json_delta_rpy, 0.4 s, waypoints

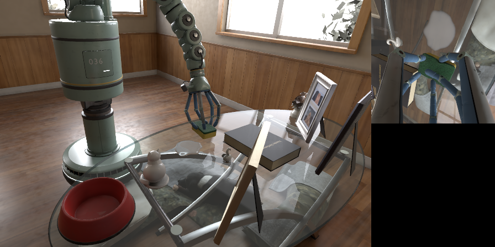R 568 267 588, 37 -4 -93, -69 66 -30, 48, tips 0 -41 192, 33 -11 192, -9 -12 175, -21 29 192, -39 -13 192. Camera 1206 -314 1013, -72 54 -44, 59 81 4

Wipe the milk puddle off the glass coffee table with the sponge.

{"arm": {"position": {"x": 22.5, "y": -36.6, "z": -6.5}, "rotation": {"roll": 0.1, "pitch": -0.2, "yaw": -7.6}, "grip": 0.26, "thumb": {"thumb_x": 0.0, "thumb_y": -0.2, "thumb_z": 0.2}, "index": {"index_x": -3.3, "index_y": 1.2, "index_z": -0.6}, "middle": {"middle_x": 0.1, "middle_y": 0.1, "middle_z": 0.7}, "ring": {"ring_x": 1.7, "ring_y": -2.6, "ring_z": -0.5}, "little": {"little_x": -0.4, "little_y": -0.1, "little_z": 0.4}}}
